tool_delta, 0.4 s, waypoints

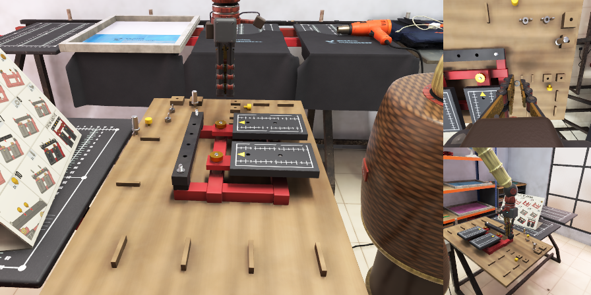R 8 329 892, 0 100 0, 6 0 100, 13. Camera 461, 0 50 87, 100 1 0

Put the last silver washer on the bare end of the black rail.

R564454497501499498496
